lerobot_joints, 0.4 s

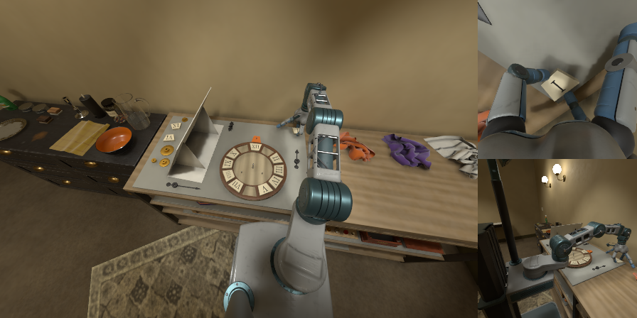R joints 13 -12 67 41 5 71 -5, 776 -81 849, 1 -1 -100, 100 -3 1, 45, tips 0 -32 157, 123 0 140, 0 32 157, -122 0 140. Torso joints 590. Base. Head 10 55. Camera 30 149 1560, 56 11 -82, 17 -99 -2
{"j1.pos": 13.3, "j2.pos": -11.9, "j3.pos": 67.3, "j4.pos": 40.8, "j5.pos": 5.1, "j6.pos": 70.6, "j7.pos": -4.7, "grip.pos": 28, "thumb_x.pos": 0.0, "thumb_y.pos": -31.7, "thumb_z.pos": 156.5, "index_x.pos": 122.5, "index_y.pos": 0.0, "index_z.pos": 139.5, "middle_x.pos": 0.0, "middle_y.pos": 32.2, "middle_z.pos": 156.6, "ring_x.pos": -121.6, "ring_y.pos": 0.0, "ring_z.pos": 140.1, "t1.pos": 590.4, "forward.pos": 0.0, "left.pos": 0.0, "turn_left.pos": 0.0, "pan.pos": 9.5, "tilt.pos": 55.0}

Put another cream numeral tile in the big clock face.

{"j1.pos": 19.0, "j2.pos": -19.1, "j3.pos": 58.5, "j4.pos": 54.0, "j5.pos": 3.6, "j6.pos": 65.3, "j7.pos": -1.2, "grip.pos": 19, "thumb_x.pos": 0.0, "thumb_y.pos": -28.2, "thumb_z.pos": 155.7, "index_x.pos": 111.0, "index_y.pos": 0.0, "index_z.pos": 148.5, "middle_x.pos": 0.0, "middle_y.pos": 26.1, "middle_z.pos": 154.6, "ring_x.pos": -110.6, "ring_y.pos": 0.0, "ring_z.pos": 148.5, "t1.pos": 590.9, "forward.pos": 0.0, "left.pos": 0.0, "turn_left.pos": 0.0, "pan.pos": 9.5, "tilt.pos": 55.0}
